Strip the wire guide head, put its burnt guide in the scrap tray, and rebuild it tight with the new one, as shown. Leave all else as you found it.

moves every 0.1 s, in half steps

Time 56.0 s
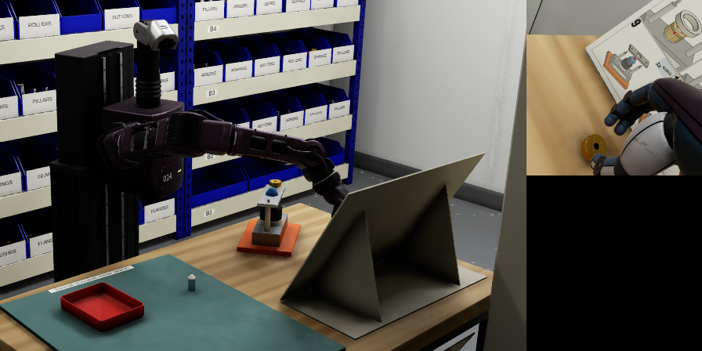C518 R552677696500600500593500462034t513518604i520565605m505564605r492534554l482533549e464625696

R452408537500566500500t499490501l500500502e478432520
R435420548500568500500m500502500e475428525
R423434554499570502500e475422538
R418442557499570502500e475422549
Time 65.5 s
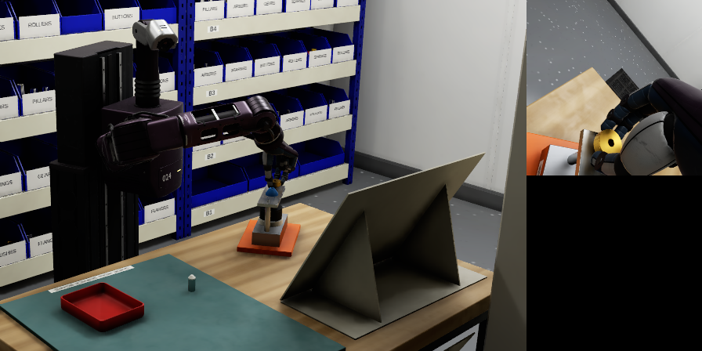C518 R512658722500600500555500583019t514523604i520554605m505555605r491535547l482535543e439626684

hold
hold
hold
Rt497514496i499495498r500501500
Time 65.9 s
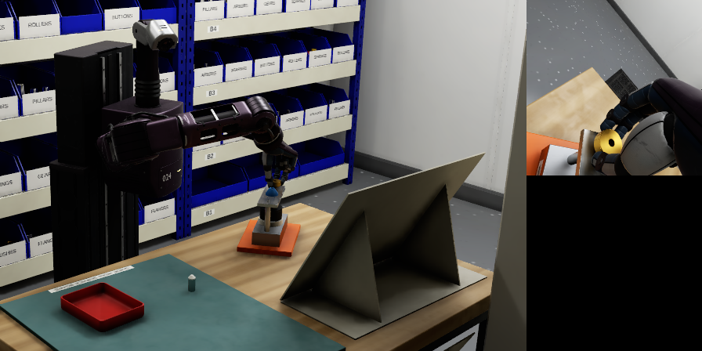C518 R512658722501600500555499584019t513523604i521554605m505555605r491536547l482535542e439627683

R503498503501504503500t499506498i499498499m500497499
R503498503501516503500t500499500i500501500m500501500r500499500
R503498503499532502500t500498500i500503500m500503500r500499500
R502498501499564502500t500496500i500504500m500505500
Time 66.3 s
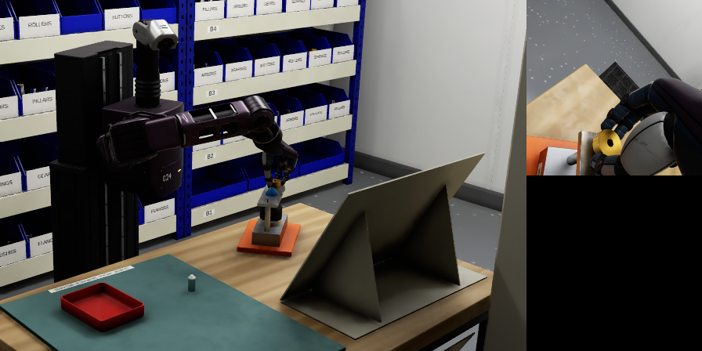C518 R513658722500600500564500577022t513520604i520555605m505556605r492535547l482535542e438626683

R501500503499596502500m500504500e456462506
R499498504500612500500i500502500
R498498506500614500500t500499500i500502500r500499503l500500502
R501498504500614500500l500499502e504430539
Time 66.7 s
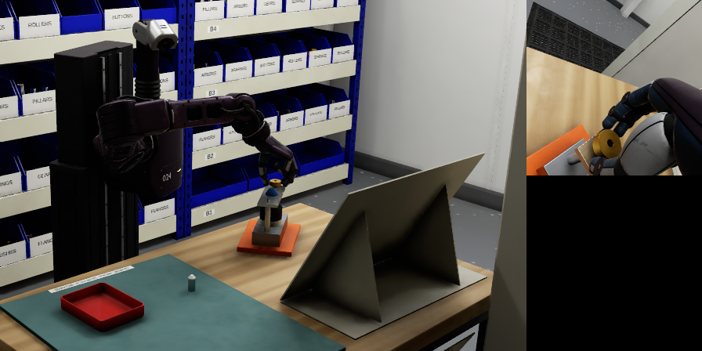C518 R513658722499600500599501514029t513518604i520559605m505560605r492535547l482535543e431616686

R502500501500618500500i500502500m500501500r500499506l501498505
R502498501498618499500l500499503e546422566
R499500502498616499500l500499504e558424580
R499500502497616501500r500500502l500499503e564418606
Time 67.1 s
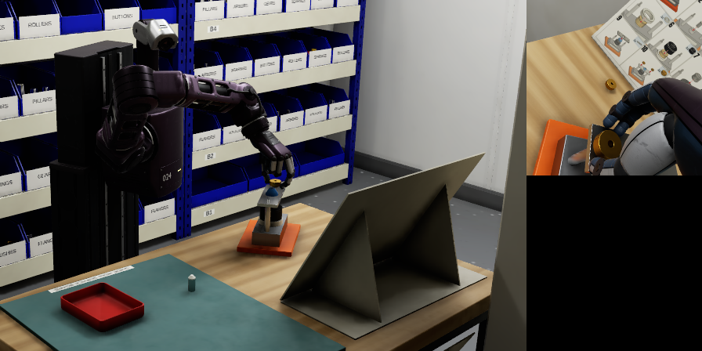C518 R513658722500600501578500437030t513517604i520560605m505561605r492534553l482533547e439601699

R499500502497618501500r500500502e565422627
R499498502497620501500e568438632
R499498502498610499500r500500501e564466612
R499498502500572500500
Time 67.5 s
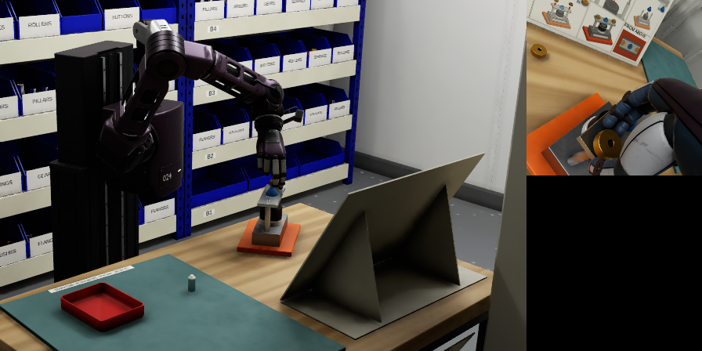C518 R513658722501600500506500400031t513517604i520561605m505561605r492534555l482532550e452588724

hold
hold
R499498504
Rt500504500i500496500m500496500
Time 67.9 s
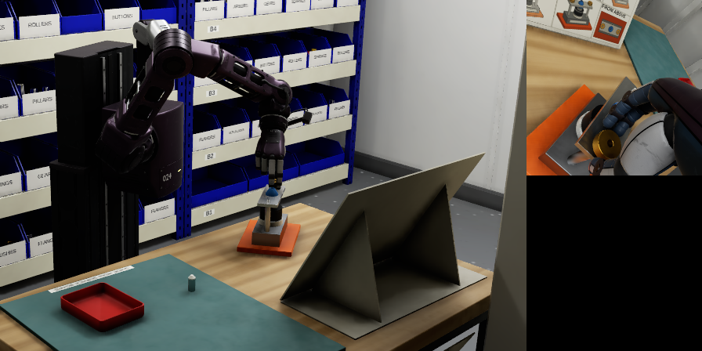C518 R513658722500600501494501400031t513517604i520561605m505561605r492534555l482532550e454588726

hold
Rt500504500m500496500
R499500502500498500500t500503500i500497500m500496500
R499500502500494500500t499503500i500497500m500495500
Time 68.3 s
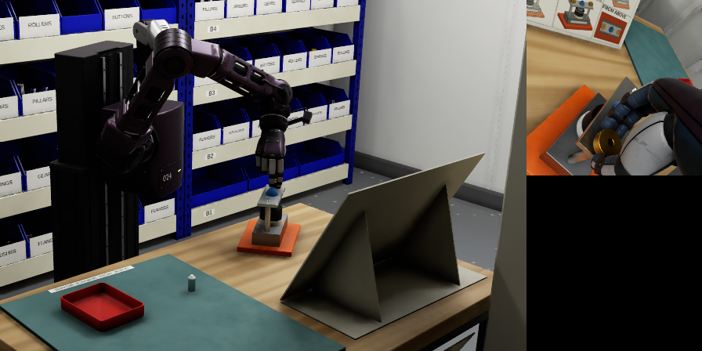C518 R513658722500600501494501400022t513521604i520556605m505556605r492534555l482532550e454588726

R499500502500486500500t499498500i500497500m501500500
R501500503498472499500m500501500e482494492
R501500503500438500500t500506499i499499500m500497499
R499500504499404502500t501513497i499496499m500493498r500500498l501501498
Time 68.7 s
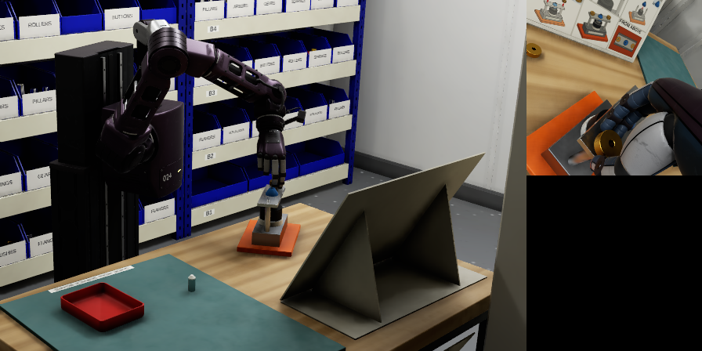C518 R513658722500600500518500402022t513521604i520554605m505556605r492534555l482532550e450588723

R497498503500386500500t501513497e429540390
R499498504500384500500t500513496i499494498m500493497r500500497e434574368
R501500503501386498500t499513497i499493498m499491497l500500498e442598371
R501500503501384498500t499514496m499491496r500500498e449610386
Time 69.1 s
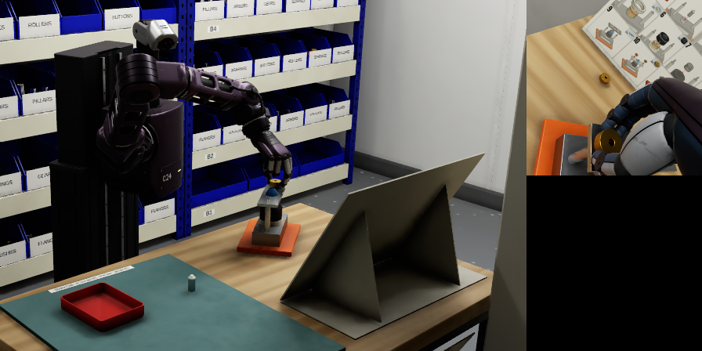C518 R513658722500600500584500446019t514523604i520554605m505555605r492534552l482533547e437601699

R499498502500384500500m500492497r500500498l500500498
R502498501500384500500r500500498l500500498
R502498501500384500500
R502498501502384501500r500500498l500501498
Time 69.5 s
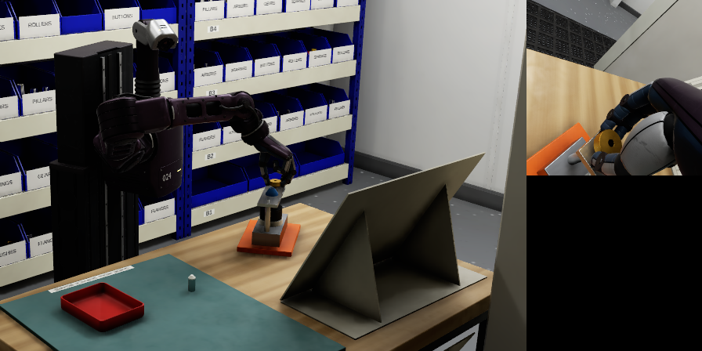C518 R512658722500600499597501525019t514523604i520554605m505554605r492534550l482533545e431618685

R501500503502384501500
R501500503503392499500e547532497
R501498503503430499500t498515495r500501499l500501499
hold
